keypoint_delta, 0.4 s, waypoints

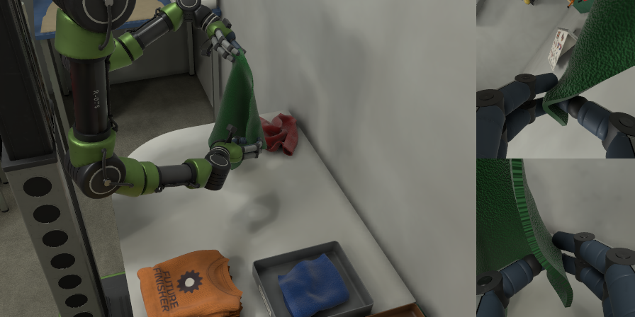R 57 956 1185, 73 23 64, 68 -11 -73, 0, tips 0 -6 142, 12 6 144, -12 6 145. L -2 715 1267, 39 12 -91, 74 55 39, 0, tips 0 5 141, 12 -7 144, -12 -6 144. Base. Camera 1152, 0 65 76, 100 0 0

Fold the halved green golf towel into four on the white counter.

R527461455494533490495524493t500523485i500481490m500481490 L506499507506514506506516503t500480487i500519490m500516491
